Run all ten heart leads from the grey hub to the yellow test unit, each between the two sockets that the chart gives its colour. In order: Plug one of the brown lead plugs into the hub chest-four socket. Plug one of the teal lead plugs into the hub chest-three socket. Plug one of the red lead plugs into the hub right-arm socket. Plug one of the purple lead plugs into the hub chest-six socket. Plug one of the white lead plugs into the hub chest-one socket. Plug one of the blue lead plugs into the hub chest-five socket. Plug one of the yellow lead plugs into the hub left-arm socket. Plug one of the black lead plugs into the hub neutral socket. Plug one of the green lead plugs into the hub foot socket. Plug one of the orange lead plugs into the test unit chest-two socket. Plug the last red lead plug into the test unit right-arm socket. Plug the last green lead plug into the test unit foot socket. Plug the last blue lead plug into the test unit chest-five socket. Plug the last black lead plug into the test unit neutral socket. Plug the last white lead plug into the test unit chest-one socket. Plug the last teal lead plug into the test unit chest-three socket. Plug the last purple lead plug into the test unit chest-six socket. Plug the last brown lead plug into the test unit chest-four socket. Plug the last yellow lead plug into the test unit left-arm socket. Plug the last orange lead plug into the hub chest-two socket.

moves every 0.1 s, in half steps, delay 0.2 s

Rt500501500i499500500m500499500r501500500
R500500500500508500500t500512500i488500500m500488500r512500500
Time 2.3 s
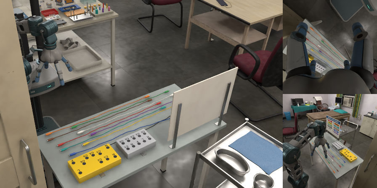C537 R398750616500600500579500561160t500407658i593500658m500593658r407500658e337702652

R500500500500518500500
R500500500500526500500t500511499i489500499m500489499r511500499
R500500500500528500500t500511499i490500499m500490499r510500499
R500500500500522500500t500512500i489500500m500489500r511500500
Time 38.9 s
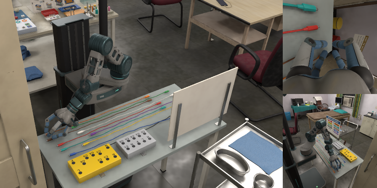C537 R397813570437564455422446531028t500476657i524500657m500524658r476500657e459707623

R500512500
R500510500
R500508500t500504500i495500500m500494500r504500500
R500508500
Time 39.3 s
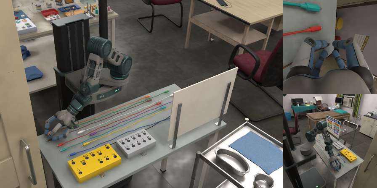C537 R397816570437564455422446532029t500476657i524500658m500524658r476500657e458709621

R500508500t500505500i495500500m500494500r504500500
R500506500t500505500i495500500m500496500r504500500
R500504500r504500500
Rt500501500i499500499m500498499r501500500
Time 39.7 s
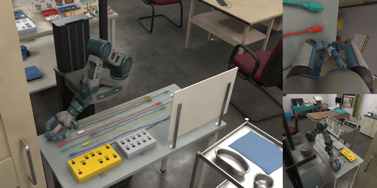C537 R397818570437564455422446531018t500481657i519500658m500518658r480500657e457711619

R500504500t500502499i497500498m500495498r503500498
Ri497500498
R498504501t500503498i496500498m500495498r504500498
R500504500t500503499i497500499r504500499
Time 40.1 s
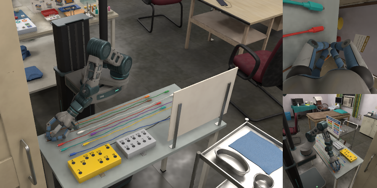C537 R397818570437564455422446532012t500483657i516500656m500514657r482500657e457711619

R500504500
hold
hold
hold
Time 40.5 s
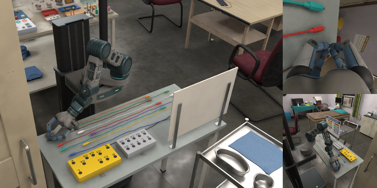C537 R397818570437564455422446532009t500484657i513500655m500511656r482500657e457711619

hold
R497500499501500497500
R497496499
R497490499
R500482500
R503474501
R502470499t500498501i503500502m500505502r499500501
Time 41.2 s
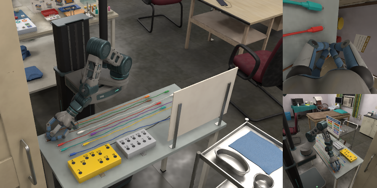C537 R396817570438565456422446531008t500485657i513500655m500511656r483500657e457710620

R500478500
hold
Rr500500501
hold
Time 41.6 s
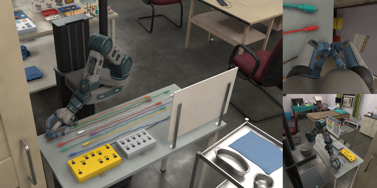C537 R397812570438565456422446531011t500484657i515500657m500514657r484500657e459707623

hold
R499496496501502502500t500492500i508500500m500508500r492500500
hold
R499506496i507500500
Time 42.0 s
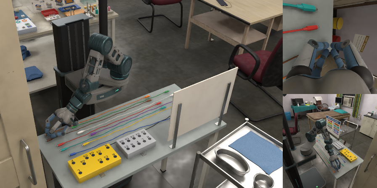C537 R396812570438565456422446531014t500484657i516500657m500516658r484500658e459706623

R498516501
R498520501
R500520500
R500516500
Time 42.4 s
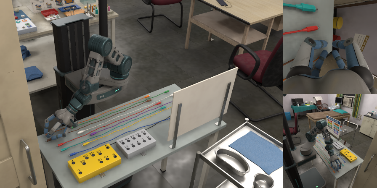C537 R396814569437564456422446532029t500476657i524500657m500524657r476500657e458708622

R500514500
R500510500
R500508500t500505500i495500500m500495500r505500500
R500508500
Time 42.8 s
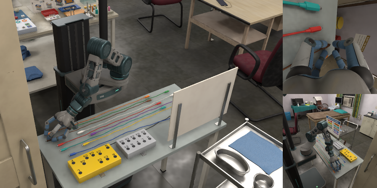C537 R396817569437564456422446532029t500476657i524500657m500524658r476500657e457710619

R500508500t500505500i495500500m500495500r505500500
R500506500t500504500i495500500m500495500r504500500
R500506500t500501499i496500498m500496498r503500498
R500506500t500501499
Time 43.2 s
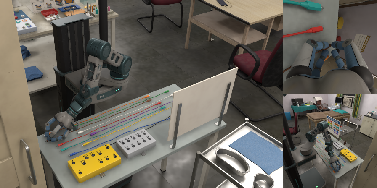C537 R396818569437564456422446532018t500482657i519500657m500519658r481500657e457711618

R500508500500500500500
Rr502500499
R500508500
hold
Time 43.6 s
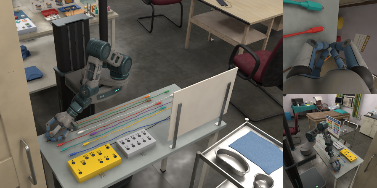C537 R396818569437564456423445532014t500483656i515500656m500515656r482500656e457711618

R500510500
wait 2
R500504500r501500500
R500498500r500500501
R500492500t500498500i502500500m500502500r498500500
R500488500t500497500i504500500m500504500r497500500
R497492499
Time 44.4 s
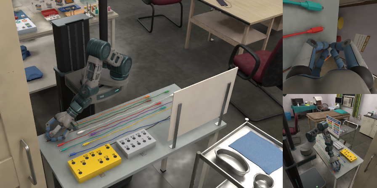C537 R396818569437564456422446532015t500482657i515500655m500515656r481500657e457711618

R497502497i503500500m500503500
R497506497t500498500i504500501m500504501r498500500
R497506499t500497501r498500501
R500506500i503500502m500504502r498500501
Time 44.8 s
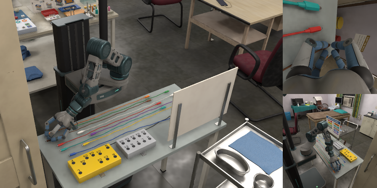C537 R396817569437564456422446532021t500479657i519500655m500519656r479500656e457710619

R500506500i503500501r498500501
Rt500498501i502500501
Rt500497501m500501500r497500501
hold
Rt500496501r496500501
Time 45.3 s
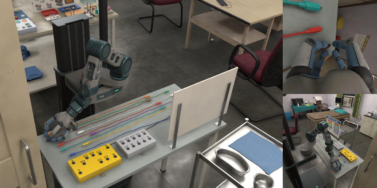C537 R395818569437564456423445532026t500478656i524500657m500524657r478500656e456711618

hold
R500502500t500495502
R500496500r495500502
R497492499t500495502
R493494494
R492498495r501500500
R494502496t500502499
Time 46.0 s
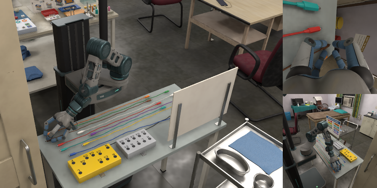C537 R395817569437564456422446532031t500474658i524500657m500524657r474500658e456710619

R499506498t500507499i495500500m500495500r506500499
R500508500r506500499
R500506500t500505500i495500500r506500500
Rt500505500i495500500m500495500r504500500
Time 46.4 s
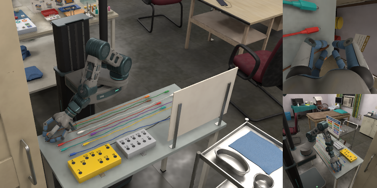C537 R394818568437564456422446532025t500478657i522500657m500522657r477500657e456711618

R500504500t500501500i499500500m500499500r501500500
Rt500502499i496500498m500496498r503500498
R500504500
Rt500501499
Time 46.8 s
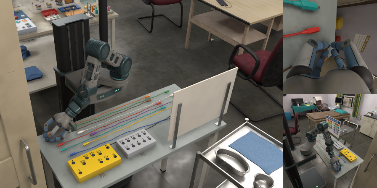C537 R394818568437564456422445532017t500482657i517500657m500518657r481500657e455711617

R500504500i499500499
R500506500
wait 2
R501502502
R501498502
R500490500
R500480500e509490518
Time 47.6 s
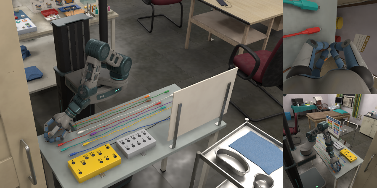C537 R394818568437564456422446532014t500482657i514500655m500515656r482500656e455712617

R500468500
R500464500
R500476500
hold
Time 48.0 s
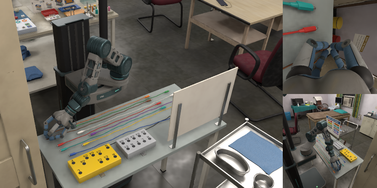C537 R394813568437564456422446532014t500482657i514500655m500515655r482500657e457709620

Rt500502499r503500499
hold
hold
R521478505497496499500
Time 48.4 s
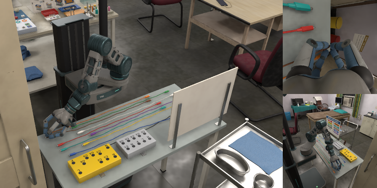C537 R394812568437564456422446532014t500482657i514500655m500515655r482500657e458707622

R547458510497490499500
R578450519499476498500
R599456524502464499500
R613462525502456499500
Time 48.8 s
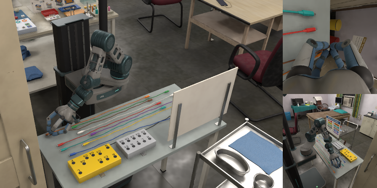C537 R401806569440564452420446528014t500482657i514500655m500515655r482500657e461704627

R617468526502450499500e533476607
R616472522502448499500e524482607
R612474519501448497500e514486593
R614476512499448498500
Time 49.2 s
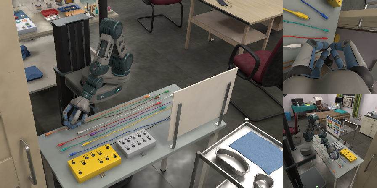C537 R425798574458565436416446501014t500482657i514500655m500515655r482500657e470696647

R614476506499448498500
R616474496499448498500
R615474481499450498500
R606476453497456499500
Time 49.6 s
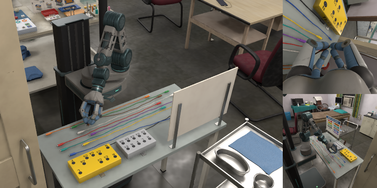C537 R449793576484565425421447470014t500482657i514500655m500515655r482500657e473693664

R592484426498464501500
R560506404499478503500
R531530402
R509548441
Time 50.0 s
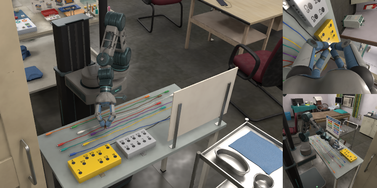C537 R470789565506564423432446450014t500482657i514500655m500515655r482500657e474694664

R501552485
R496534506
R498516505
R498506501
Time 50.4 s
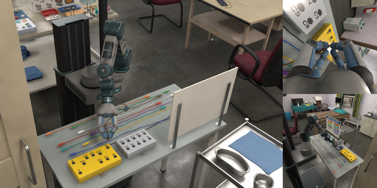C537 R472798555507564424434446448014t500482657i514500655m500515655r482500657e473699648

hold
hold
hold
hold
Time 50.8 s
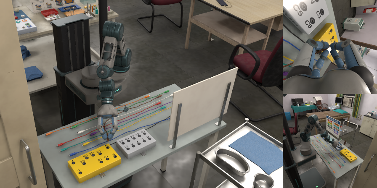C537 R472799555507564423434446449014t500482657i514500655m500515655r482500657e473700647

R501514502501500502500
R500528504
R499536503
R498534501
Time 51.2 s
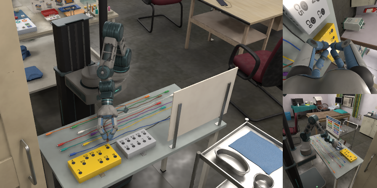C537 R472801555507564423434445449014t500482657i514500655m500515655r482500657e473700646

R500526500
R500518500
R500508500
hold
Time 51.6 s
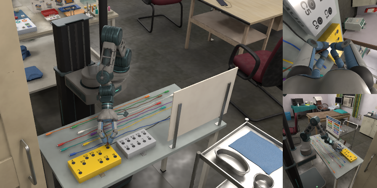C537 R472807555507564424434445449014t500482657i514500655m500515655r482500657e471703641

R500500500502500499500
hold
R500500500
Rt500501500r502500499
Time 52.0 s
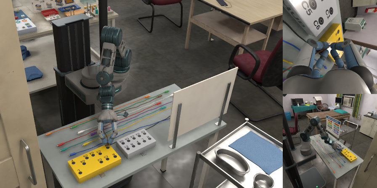C537 R472808555507565424434446448014t500482657i514500655m500515655r482500657e471704641

Rt500499500r499500500
Rt500498500i502500500m500502500r498500500
Rt500498500i503500500m500503500r498500500
hold
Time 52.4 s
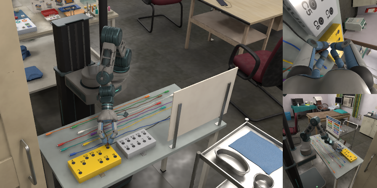C537 R472808555507565424434446448015t500481657i515500655m500515655r481500657e471704641

Rt500499500r499500500
R499504503r499500500
R498512505
R499516509t500503501i500500502m500499502r502500501
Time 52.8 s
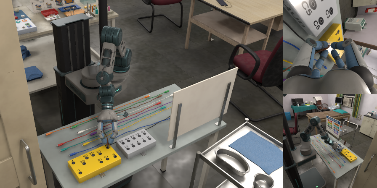C537 R472808555507565424434446448019t500479657i517500655m500518655r480500657e471704641

R500518511t500499501r496500502
R502518510i499500502
Ri497500501m500496501
Ri496500500m500495500
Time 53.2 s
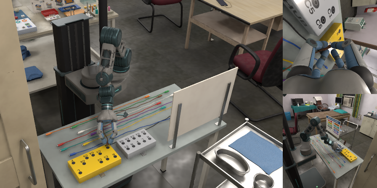C537 R471809556506564423434445449020t500478658i518500657m500517657r485500654e471705640

R505512507i495500500m500495500
R505512509i495500500m500494500
R504510511i495500500m500495500
R503504514i500500499m500494499
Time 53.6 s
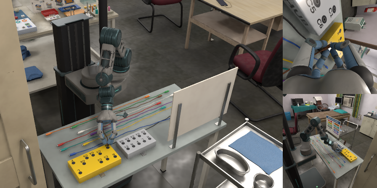C537 R471810557506563423434445449017t500476658i514500658m500512658r487500653e470705640

R500490511t500504499i493500497m500496498r501500500
R499478509t500506497i489500494m500492495r508500497
R500462506t500507497i489500495m500492495r509500497
R500464504t500504498i491500496m500494496r506500498
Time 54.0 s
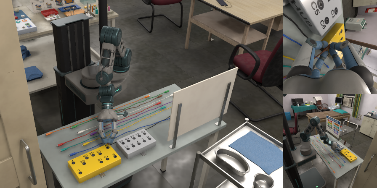C537 R472809559507565424434446448010t500479658i513500658m500508658r480500657e470704641

R501482502t500504498i490500495m500493496r506500497
R500496500t500505498i489500494m500491495r507500497
Rt500506498i488500494r508500497
hold
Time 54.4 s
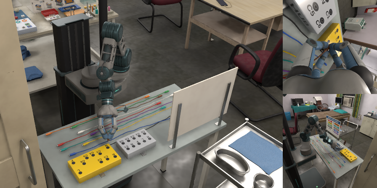C537 R472804560507565424434446448008t500481656i512500658m500508657r482500656e472700646

R502496499502500499500t500507497i485500492m500488493r510500495
R506480500513500499500t500509496i482500490m500485491r513500493
R511460500526498501500t500510495i481500489m500483490r515500492
R524450506539498500500t500511494i480500488m500482489r515500492
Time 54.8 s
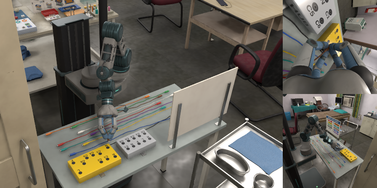C537 R472803560507566425434447447007t500481657i511500657m500508657r483500656e472700647

R534450510549498498500t500512494i479500487m500481488r516500491
R544458513555498498500t500512494i478500487r517499491
R549468515556498500500t500513494i477500486m500479487r518499490
R555480515555498503500t500513493i476500485m500478486r519499489
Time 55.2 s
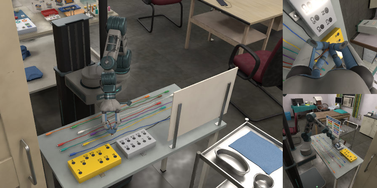C537 R478794562509584447434465433006t500482656i511500657m500507656r484500656e477695653

R557490514555498504500t500514493i475500484m500477485r520499489
R558500512554498507500t500515492i474500483m500476484r521499488
R560510511553498510500t500516492i473500482m500475483r521499487
R564528510554500511500t500517491i472500481m500474482r522499486e534550399
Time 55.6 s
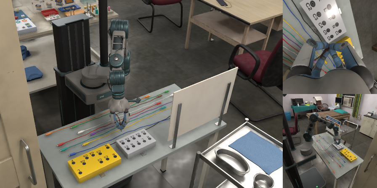C537 R489791566507598483435492424006t500482656i511500657m500507656r484500655e481696645

R560544507550500513500i471500480m500474481r523499486
R545556500531498509500t500518490i470500479m500473480r524499485
R528556496512498504500i469500478m500472479r525499484
R514536497t500519489i468500477m500471478r526499483
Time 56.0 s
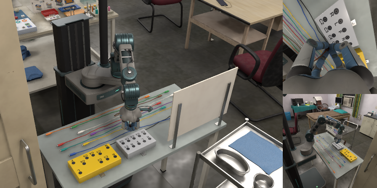C537 R501797569499598518435513425006t500482656i510500657m500507656r485500655e488704625

R506516498t500520488i467500476m500470477r527499482
Rt500518489i470500478m500472479r524499484
Rt500515492i474500483m500477484r520498488
Rr520498488
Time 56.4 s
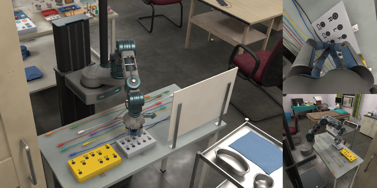C537 R503803568498598521436514425005t500483656i510500657m500507656r485500655e491709619

Rr520498488
R500500500r520498488
Rr520498488
Rr520498488
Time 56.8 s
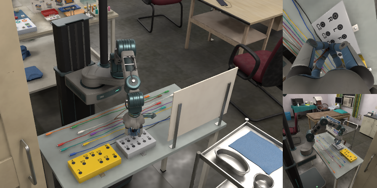C537 R503803568498598520436514425006t500482656i510500657m500507656r485500655e490709619

Rr520498488
R502504499t500517491i471500480m500473481r523498486
R504512499t501518490i470500479m500472480r524498485
R504516499r524498485
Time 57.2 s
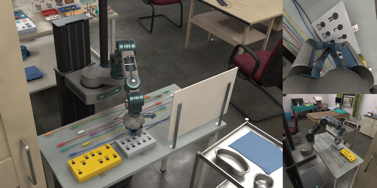C537 R503804568498598520436514425006t500482656i510500657m500507656r485500655e490709619

R501516497r524498485
R503514497r524497485
R505510492r524497485
R506508489t501521488i466500475m500469476r528497482
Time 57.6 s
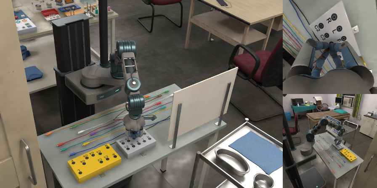C537 R504806568498598520436515425005t500482656i510500657m500507656r485500655e491710618

R506510487t501523486i463500471m500466472r531497478
R505512490t501525483i460500466m500463467r534497474
R503516492t501525484r533497475
R503522497r533497476
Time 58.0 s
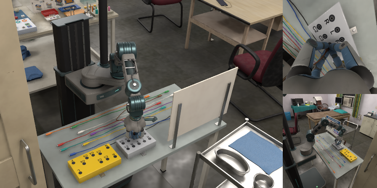C537 R505807566498598521436515425005t500483656i510500657m500507656r486500655e491712616

R502526499t501525485m500463468r532497477
R500526500t501525485r532497477
Rr533500475
hold
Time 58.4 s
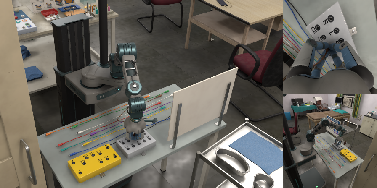C537 R505809566498598521436515425005t500483655i510500657m500506656r487500654e492712615

hold
R500510500t500513493i478500486m500479486r518500489
R500502500t500500499i501500500m500501500r499500500
R500498500t500498500i502500500m500502500r498500500
R500494500t500500499i500500499m500501500
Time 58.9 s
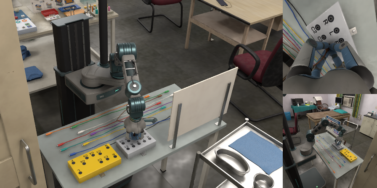C537 R505809566498598521436515425005t500482655i510500657m500506656r486500654e491712615

R501482502497500499500t500499500i501500499m500501499r498500500
R501470502493500498500t500495500i506500499m500507499r495500500
R499456503483502494500t500486501i516500499m500520500r485500501
R499448503475502490500t500489501i515500500m500519501r487500502
